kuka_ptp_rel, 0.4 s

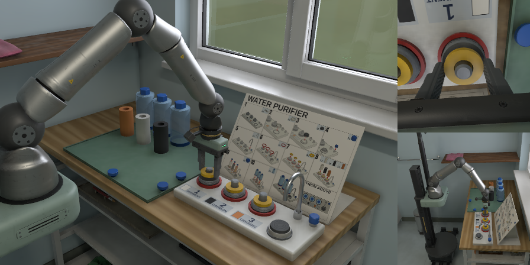R joints 13 47 -2 98 3 35 -18, 563 -136 76, 0 0 -100, -1 100 0, 53. Torso joints 574. Base. Camera -341 -938 765, 66 62 -42, 69 -72 2

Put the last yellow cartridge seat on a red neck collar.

PTP_REL {A1 0.05, A2 1.09, A3 0.06, A4 -0.30, A5 0.03, A6 -0.78, A7 -0.03}
GRIP(48.1)
